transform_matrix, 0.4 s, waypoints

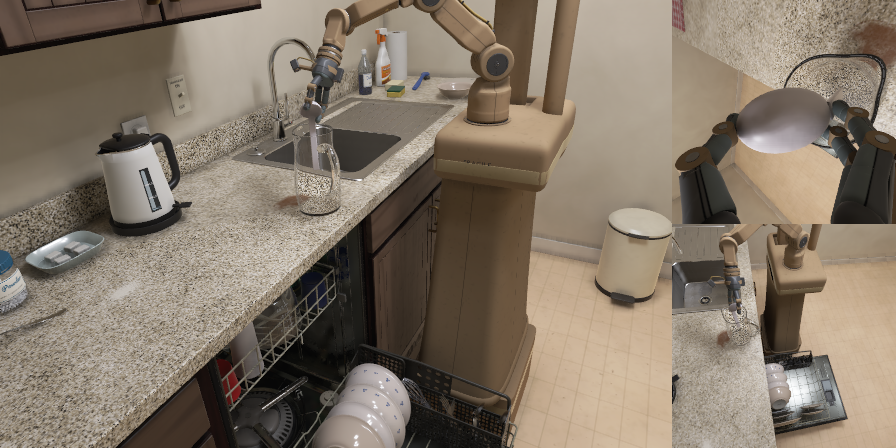R 403 -321 982, 62 -4 -79, -76 -29 -58, 68, tips 0 -43 122, 10 47 123, -10 33 123. Camera 1320 324 1288, -73 -48 -48, -51 85 -7
matrix: 0.205 -0.760 0.617 0.403 -0.955 -0.292 -0.043 -0.321 0.213 -0.581 -0.786 0.982; gripper: 0.068; thumb: 0.000 -0.043 0.122; index: 0.010 0.047 0.123; middle: -0.010 0.033 0.123

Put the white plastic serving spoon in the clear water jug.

matrix: 0.130 -0.777 0.616 0.404 -0.980 -0.196 -0.042 -0.332 0.153 -0.598 -0.787 0.962; gripper: 0.053; thumb: 0.000 -0.032 0.122; index: 0.010 0.033 0.123; middle: -0.010 0.028 0.123
